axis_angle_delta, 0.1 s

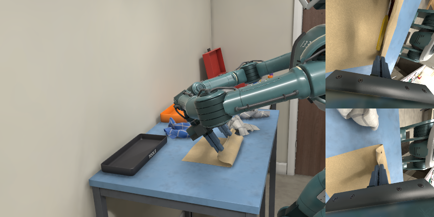R 381 -75 45, -59 1 -80, -80 0 59, 2. L 382 72 46, -58 1 -81, -81 1 58, 2. Base. Camera 142 1076 499, 39 -88 -28, -92 -39 -7

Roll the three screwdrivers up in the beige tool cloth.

right position: 0.7 -0.1 -0.5; rotation: -0.18 0.98 0.00 1.1; gripper: 0.0
left position: 0.7 0.0 -0.4; rotation: -0.18 0.98 0.00 1.1; gripper: 0.5
base: 0.0 0.0 0.0
